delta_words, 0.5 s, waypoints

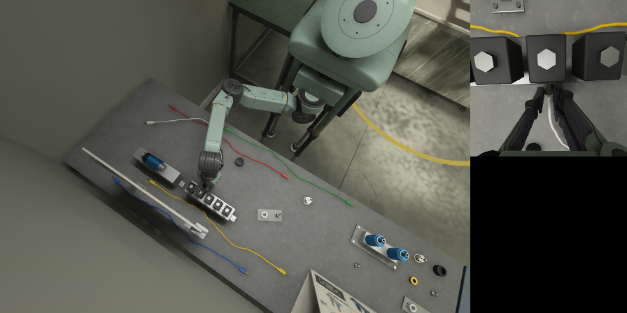R -54 909 219, -6 100 -8, -82 0 57, 14. Base. Camera 968, 6 93 36, 100 -7 0

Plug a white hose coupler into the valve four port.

R away 1 tipaway 0 open 13 B500500500
